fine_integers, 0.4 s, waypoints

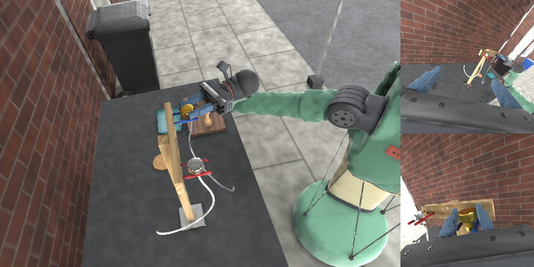R 533 -619 1300, 92 -38 8, -38 -92 0, 39. L 787 -10 1384, 12 -96 -25, -97 -17 16, 110. Camera 889 -270 1787, -48 -43 -77, -57 82 -10
53317,-61946,129965,19153,-3862,20807,3866,78685,-974,138432,15731,-11694,10554,11000

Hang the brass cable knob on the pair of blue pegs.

53675,-62329,129360,19073,-3852,20893,2890,78631,-918,138462,15718,-11693,10570,11000
